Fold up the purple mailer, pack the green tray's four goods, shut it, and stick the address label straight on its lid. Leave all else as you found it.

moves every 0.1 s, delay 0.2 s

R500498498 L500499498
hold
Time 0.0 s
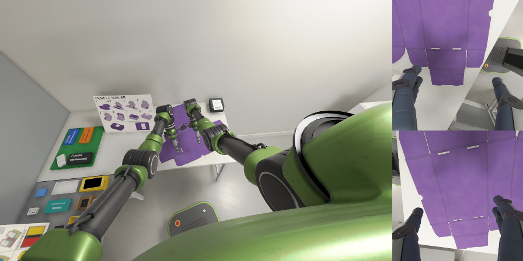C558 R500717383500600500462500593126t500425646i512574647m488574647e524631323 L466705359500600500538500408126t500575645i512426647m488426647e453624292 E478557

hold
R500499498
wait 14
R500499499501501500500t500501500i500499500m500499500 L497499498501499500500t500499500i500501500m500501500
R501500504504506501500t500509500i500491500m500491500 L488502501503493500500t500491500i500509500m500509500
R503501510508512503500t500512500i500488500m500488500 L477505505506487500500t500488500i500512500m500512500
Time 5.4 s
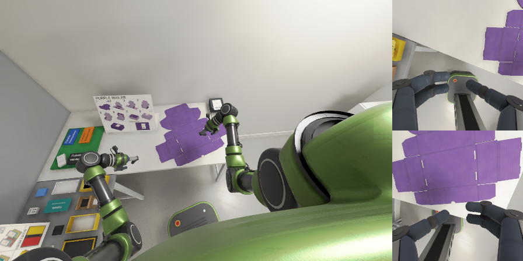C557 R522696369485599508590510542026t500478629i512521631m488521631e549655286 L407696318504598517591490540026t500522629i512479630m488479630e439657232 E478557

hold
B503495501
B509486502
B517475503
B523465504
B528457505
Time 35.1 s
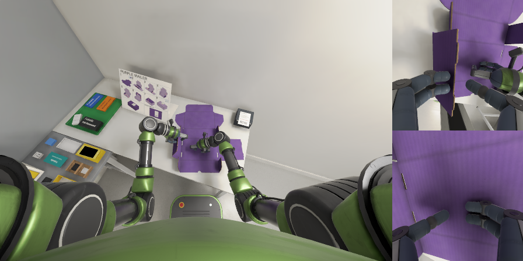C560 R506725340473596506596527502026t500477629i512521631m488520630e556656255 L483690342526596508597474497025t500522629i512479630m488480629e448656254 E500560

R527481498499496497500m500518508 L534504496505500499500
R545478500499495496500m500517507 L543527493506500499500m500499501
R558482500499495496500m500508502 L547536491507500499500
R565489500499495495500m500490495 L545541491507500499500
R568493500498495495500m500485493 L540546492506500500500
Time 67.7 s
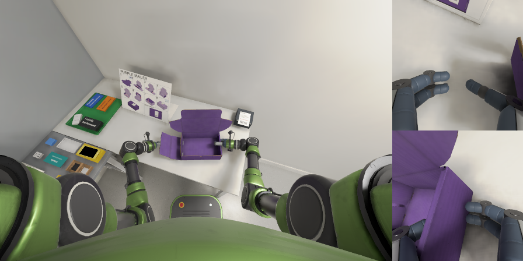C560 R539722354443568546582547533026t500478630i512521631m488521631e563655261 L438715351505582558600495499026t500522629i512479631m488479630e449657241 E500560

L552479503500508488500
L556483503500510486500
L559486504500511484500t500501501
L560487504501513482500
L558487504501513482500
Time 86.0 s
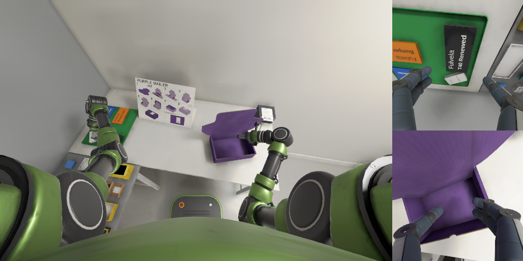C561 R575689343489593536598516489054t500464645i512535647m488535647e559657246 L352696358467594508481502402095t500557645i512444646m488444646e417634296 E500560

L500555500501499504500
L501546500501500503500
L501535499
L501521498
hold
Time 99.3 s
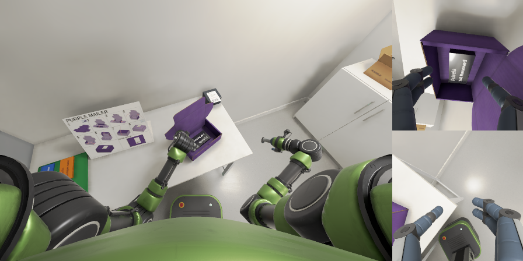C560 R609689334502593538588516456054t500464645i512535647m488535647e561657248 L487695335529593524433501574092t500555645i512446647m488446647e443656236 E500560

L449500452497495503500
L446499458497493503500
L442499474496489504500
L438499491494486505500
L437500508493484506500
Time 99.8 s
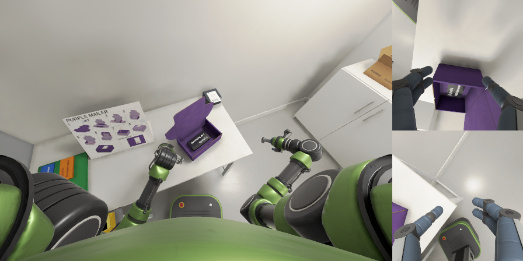C560 R609689334502593538588516456054t500464645i512535647m488535647e561657248 L467695319524594523427502569092t500555645i512446647m488446647e436651215 E500560

L437500519493484506500
L437500526494484505500
L435500527494485505500
L434499525494485504500
L432499520494485504500
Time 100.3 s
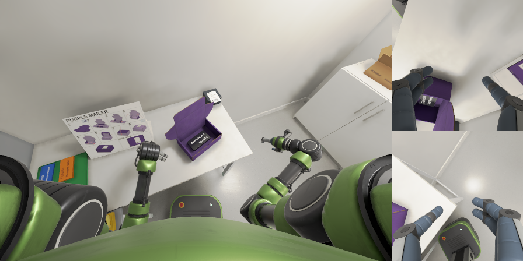C560 R609689334502593538588516456054t500464645i512535647m488535647e561657248 L441695326513598518414502551092t500555645i512446647m488446647e446654221 E500560

L431499514495485503500
L430499509495485503500
L430499504495486503500
L432499500495486503500
L438499497496487502500
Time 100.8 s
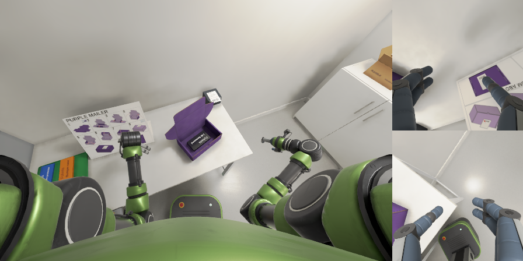C560 R609689334502593538588516456054t500464645i512535647m488535647e561657248 L410695331506599511404503530092t500555645i512446647m488446647e449656238 E500560

L447499496497489502500
L465499496
L482499498
L494499499499499501500
hold
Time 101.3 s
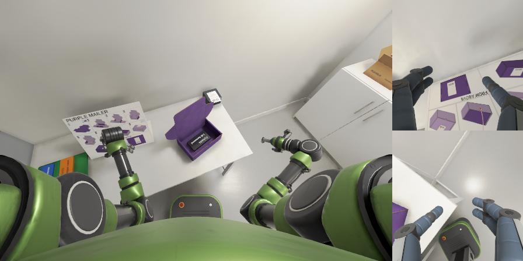C561 R609689334502593538588516456054t500464645i512535647m488535647e561657248 L393695330504600508402502518092t500555645i512446647m488446647e446657246 E500560

hold
hold
L500500499
hold
L501500499
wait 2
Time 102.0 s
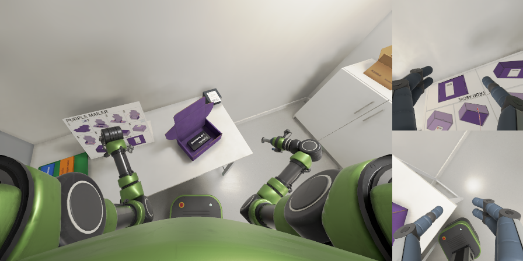C561 R609689334502593538588516456054t500464645i512535647m488535647e561657248 L393695330503600508402502518092t500555645i512446647m488446647e446657247 E500560

L500500499
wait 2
B501500504
B505501516
B510502532
B514504547
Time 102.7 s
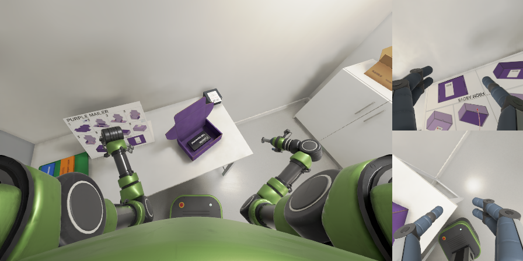C560 R609689334502593538588516456054t500464645i512535647m488535647e561657249 L393695330503600508402501518092t500555645i512446647m488446647e445657247 E500560

B517505559
B519505566
B520505568
B518505565
B516504557
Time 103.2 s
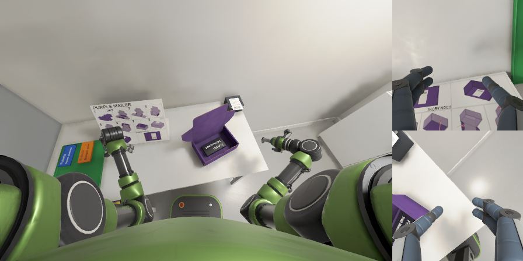C561 R609689334502593538588516456054t500464645i512535647m488535647e561656247 L393696330503600508402502518092t500555645i512446647m488446647e446657246 E500560

B513503545
B509502530
hold
hold
hold
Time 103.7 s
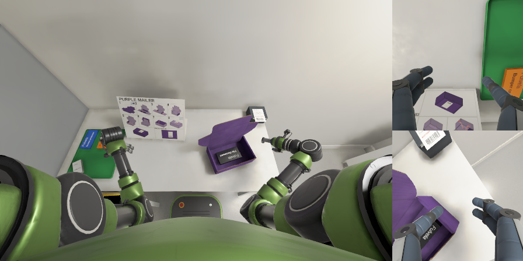C561 R609689333502593537588516456054t500464645i512535647m488535647e562656247 L393696329503600508402502518092t500555645i512446647m488446647e446657245 E500560

hold
hold
hold
hold
hold
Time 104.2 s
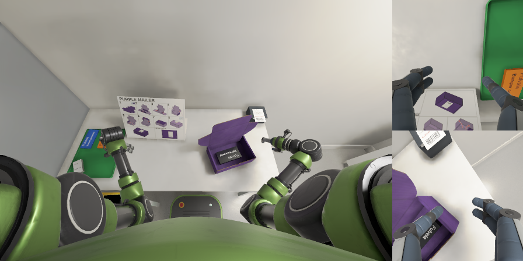C561 R609689334502593538588516456054t500464645i512535647m488535647e561657248 L393696330503600508402502518092t500555645i512446647m488446647e446657246 E500560

hold
L490499505500499500500
L478499512499497500500
L465500521498496500500
L457500526498495500500
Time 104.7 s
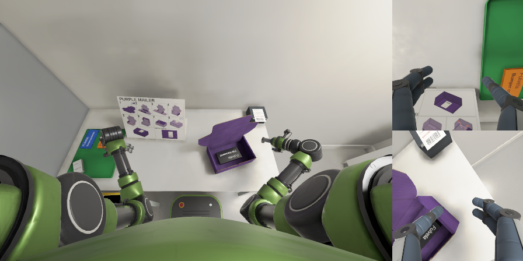C560 R609689334502593538588516456054t500464645i512535647m488535647e561657248 L390695332503600508401502517092t500555645i512446647m488446647e444657250 E500560

L451501530498494501500
L448502530498494501500
L446506531498494501500
L446509531498495501500
L447514530498495501500
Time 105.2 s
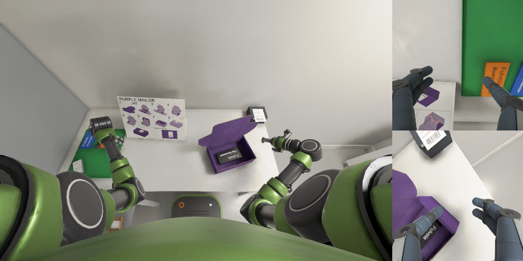C561 R609689334502593538588516456054t500464645i512535647m488535647e561657248 L368697345503600504400502508092t500555645i512446647m488446647e432652267 E500560

L449517530498495501500
L450520529498496501500
L453523527499496501500
L462527521499497501500
L473528515
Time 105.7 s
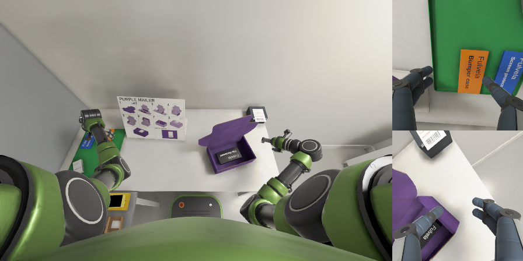C561 R609689334502593538588516456054t500464645i512535647m488535647e562657247 L349705356502600500400502502092t500555645i512446647m488446647e416641286 E500560

L486521508500499501500
hold
L499503500
hold
hold
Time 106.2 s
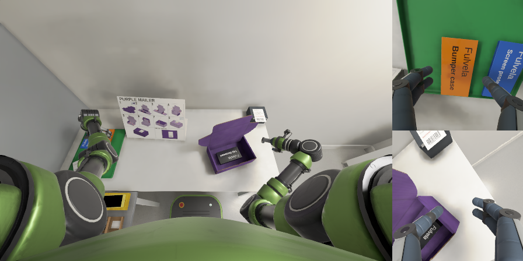C561 R609689334502593538588516456054t500464645i512535647m488535647e562657247 L342713360502600500400502500092t500555645i512446647m488446647e409632294 E500560

hold
L501503499506500500500
L500507499511500500500
L500514498511500500500
L500520499508500500500
L501523500
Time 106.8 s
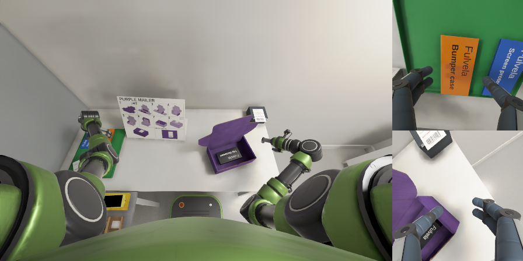C561 R609689334502593538588516456054t500464645i512535647m488535647e562657247 L342714360502600507400502500092t500555645i512446647m488446647e410635290 E500560

L501521500
L501513500
L501506499
hold
Lt500495500i500505500m500504500
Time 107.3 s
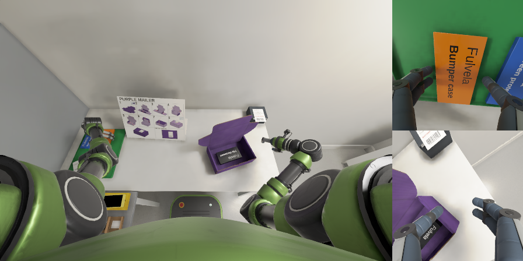C561 R609689334502593538588516456054t500464645i512535647m488535647e562656247 L342722361502599512400502500092t500555645i512446646m488446647e408633292 E500560

Lt500487500i500512500m500512500
Lt500487500i500513500m500512500
Lt500498500i500501500m500501500
Lt500495500i500504500m500503500
Lt500492500i500506500m500506500
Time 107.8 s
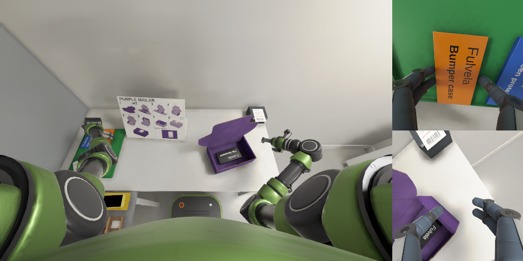C561 R609689334502593538588516456054t500464645i512535647m488535647e561657248 L341722361502599512400502500074t500546645i512454646m488455647e408633292 E500560

Lt500488499i500509500m500509499
hold
Lt500489499i500510500m500510499
Li500510500
hold
Lm500510500
hold
L500493499
L500479499
L505463496501501500500
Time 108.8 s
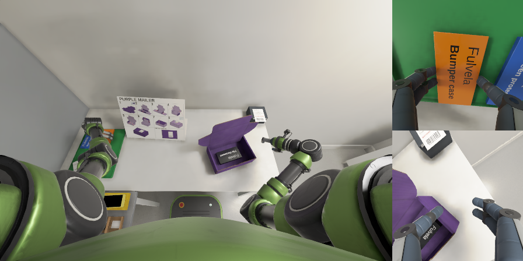C561 R609689334502593538588516456054t500464645i512535647m488535647e561657248 L342722361502599512400502500071t500543645i512455646m488456647e408633292 E500560

L515451490
L530452481500502500500
L544459473500503500500
L554469467500504500500
L559474464500504500500
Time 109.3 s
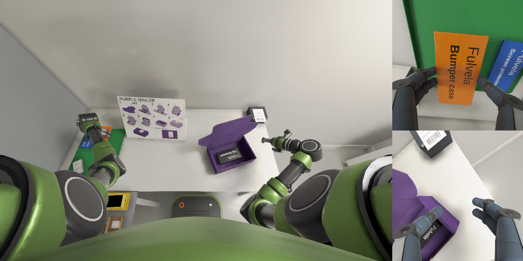C561 R609689334502593538588516456054t500464645i512535647m488535647e562657247 L349705357501599513400501502070t500543645i512456646m488456647e419644281 E500560

L561478464500504499500
L562482465499505499500
L563486466499506499500
L564491468499508499500
L566495470500509499500
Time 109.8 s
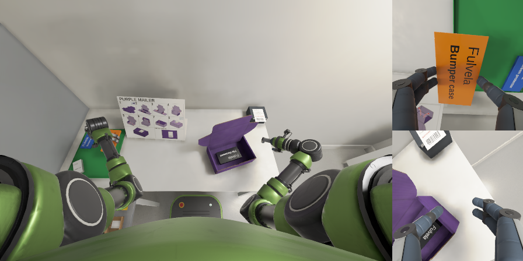C561 R609689334502593538588516456054t500464645i512535647m488535647e561657248 L374696343502599513400501509070t500543645i512456646m488456647e436654262 E500560

L567498471500511499500
L567499471500512499500
L566500471499512499500
L562500473499512499500
L555500476500511499500
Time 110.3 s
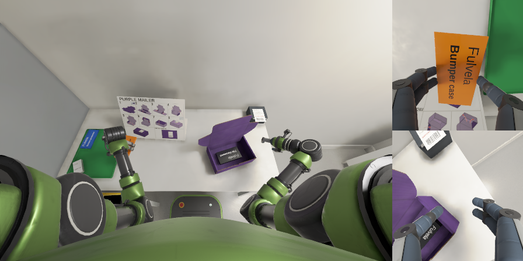C560 R609689334502593538588516456054t500464645i512535647m488535647e561657248 L404695330504599512403501525070t500543645i512456646m488456647e448657242 E500560

L541501481500509499500
L524501489
L510500495
hold
hold
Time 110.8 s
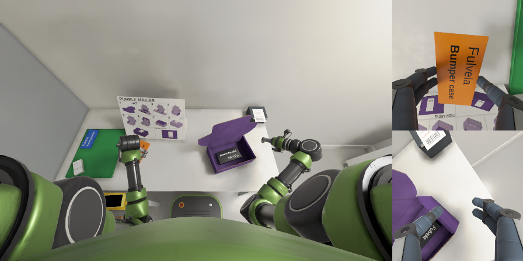C560 R609689334502593538588516456054t500464645i512535647m488535647e561657248 L417695325505599511406501534070t500543645i512456646m488456647e450656230 E500560

hold
B500500499
B498498491
L500500499 B495496476
B491493460
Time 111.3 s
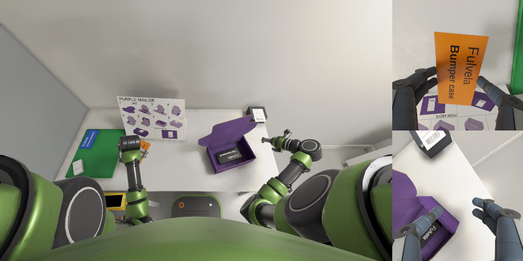C561 R609689334502593538588516456054t500464645i512535647m488535647e562657248 L418695324506599511406502534070t500543645i512456646m488456647e451656229 E500560

B488490447
B486488438
B485488433
B485488433
B487489437
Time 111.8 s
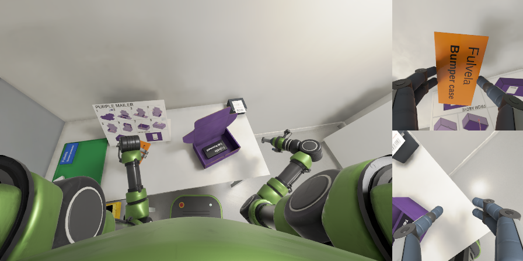C561 R609689334502593538588516456054t500464645i512535647m488535647e561657248 L417695324506599511406502534070t500543645i512456646m488456647e450656229 E500560

B489491447
B491493460
B495496476
hold
hold
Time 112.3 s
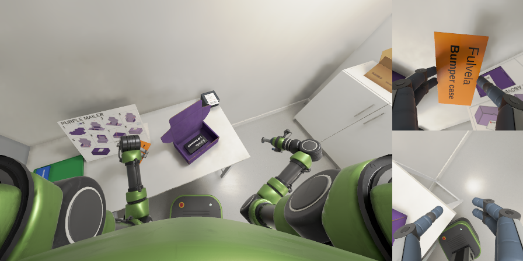C560 R608689335501593538588517456054t500464645i512535647m488535647e560657249 L417695325506599511406502534070t500543645i512456646m488456647e450656231 E500560

hold
hold
hold
hold
L511499493500503500500
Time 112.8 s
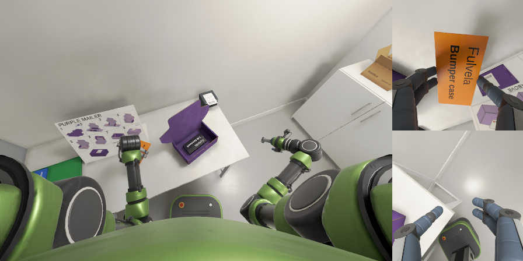C561 R609689334502593538588516456054t500464645i512535647m488535647e562657248 L417695324506599511406502534070t500543645i512456646m488456647e451656230 E500560

L523500487500506500500
L537500479500509500500
L546499474500511500500
L553499471500512500500
L558499473500513500500
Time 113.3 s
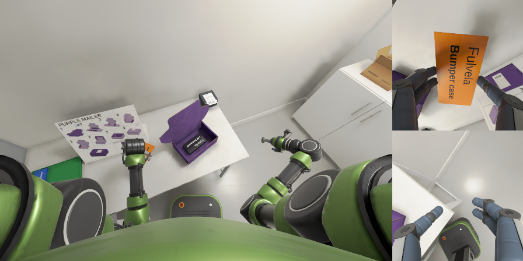C561 R609689334502593538588516456054t500464645i512535647m488535647e561657248 L430695318506599510410501544070t500543645i512456646m488456647e450654221 E500560

L562500481500514499500
L563500492500516499500
L562500506500517499500
L561500519500517499500
L558500530500514499500
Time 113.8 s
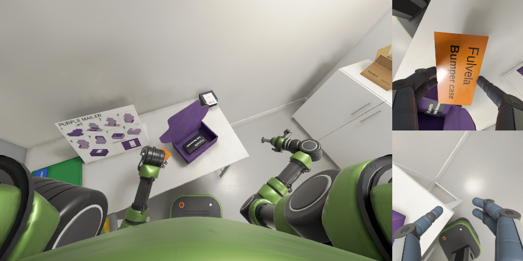C560 R609689334502593538588516456054t500464645i512535647m488535647e561657248 L453695313508599509420501560070t500543645i512456646m488456647e439652216 E500560

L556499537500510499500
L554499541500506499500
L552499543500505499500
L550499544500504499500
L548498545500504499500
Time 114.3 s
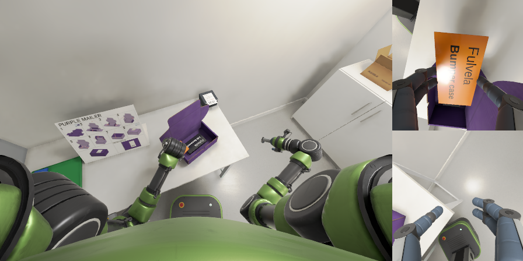C560 R609689334502593538588516456054t500464645i512535647m488535647e561657248 L476696328509599508430501571070t500543645i512456646m488456647e443656237 E500560

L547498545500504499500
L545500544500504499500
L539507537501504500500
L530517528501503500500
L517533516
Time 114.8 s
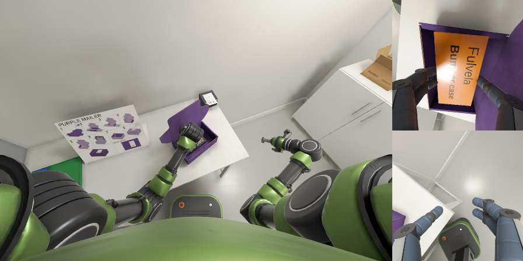C561 R609689334502593538588516456054t500464645i512535647m488535647e561657248 L496696346510599506434502575070t500543645i512456646m488456647e456655258 E500560

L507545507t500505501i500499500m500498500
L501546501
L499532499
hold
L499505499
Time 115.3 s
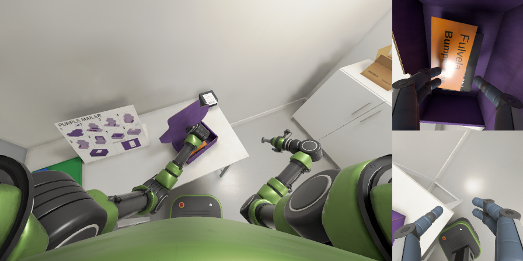C561 R609689334502593538588516456054t500464645i512535647m488535647e561657248 L500712351510599507435501576062t500541645i512461646m488461646e459654262 E500560

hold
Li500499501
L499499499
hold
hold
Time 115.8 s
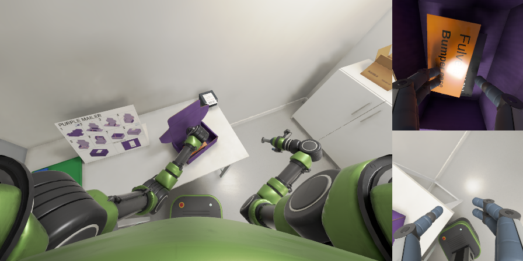C560 R609689334502593538588516456054t500464645i512535647m488535647e561657248 L500713351510599507435501576064t500541645i512459647m488461646e459654262 E500560

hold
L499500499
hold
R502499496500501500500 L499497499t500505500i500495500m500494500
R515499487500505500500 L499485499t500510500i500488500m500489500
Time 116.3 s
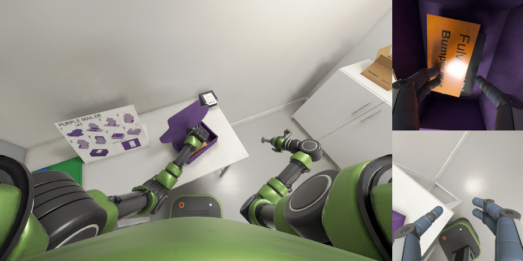C561 R609689334502593538588516456054t500464645i512535647m488535647e561657248 L500713351510599507435501576064t500541645i512460647m488461646e459654262 E500560

R529499478500510500500 L498470498i500487500
R539499470500513500500 L494456493i500493500
R543499467500514500500 L487452485500499500500
R544499467500515499500 L474464471i500501500
R544499467500515499500 L463479460499498500500t500501500
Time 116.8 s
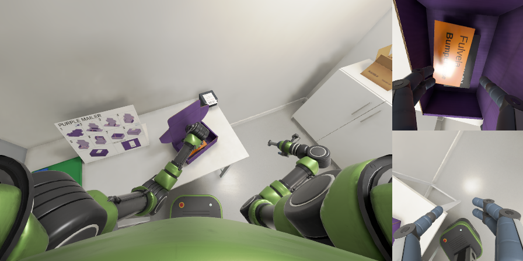C561 R620689326506593537582517445054t500464645i512535647m488535647e561657247 L499701349510599507435501576084t500551645i512449647m488450646e457655260 E500560

R544499467500515499500 L455492451499497501500
R540499469500514500500 L452497449
R528499478500510500500 L451499448499497501500
L450500449499497500500
L449500451499495501500
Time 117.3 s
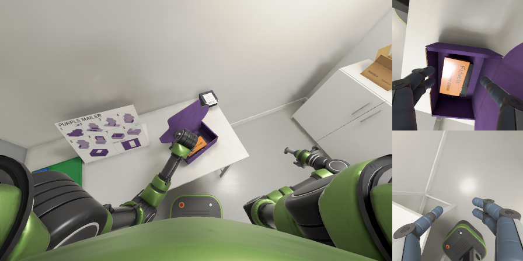C560 R639689313514592536569517430054t500464645i512535647m488535647e565656248 L480695329509599507432501573085t500551646i512449647m488450646e445657241 E500560

L447500456499494501500
L442500468499491501500
L438500484499489501500
L437500503498488502500
R500500499 L437500518498487502500
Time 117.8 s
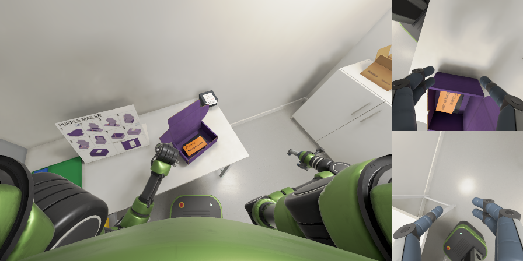C560 R639689313514592536568517429054t500464645i512535647m488535647e566656248 L456695315508599507424502565085t500551646i512449647m488450646e438653220 E500560

L436500526498487502500
L435500526499488502500
L433500522499488502500
L431499516499489502500
L429499511499489502500
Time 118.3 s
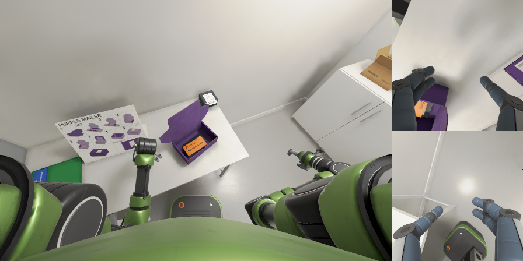C561 R639689313514592535568517429054t500464645i512535647m488535647e565656248 L429696324506600505414503550085t500551646i512449647m488450646e448655226 E500560

L429499506499489502500
L429500501499489502500
L430500496499489502500
L430499491498489502500
L430499488498489502500
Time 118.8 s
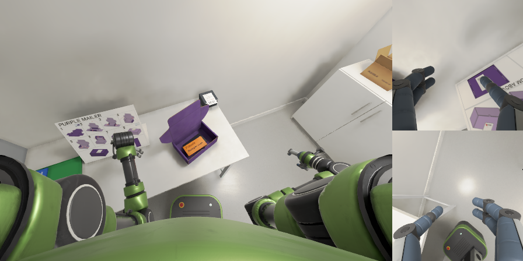C560 R639689313514592535568517429054t500464645i512535647m488535647e565656248 L400696325504600504407502536085t500551646i512449647m488450646e449656238 E500560

L430499487499490501500
L432499487499491501500
L438499490499492501500
L448499492499494501500
L466499495499496501500
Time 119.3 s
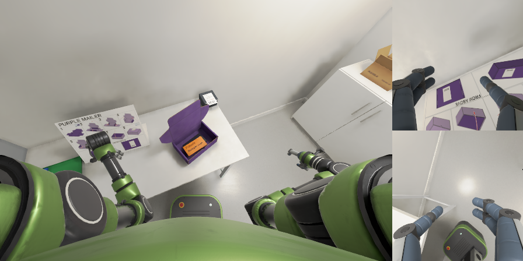C560 R639689313514592536568517429054t500464645i512535647m488535647e566656248 L373696320503600503403502523085t500551646i512449647m488450646e443656249 E500560

hold
L495500498500499501500
L499499499
hold
hold
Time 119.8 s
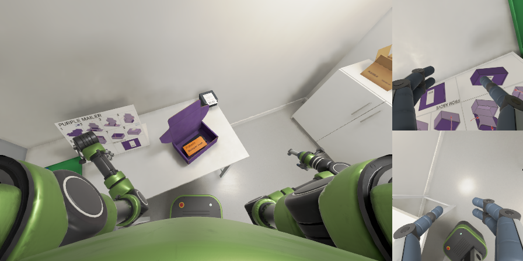C560 R639689313514592535568517429054t500464645i512535647m488535647e566656248 L367696319502600502402502521085t500551646i512449647m488450646e440656252 E500560

hold
hold
R499499500
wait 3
B501500501
B508503510
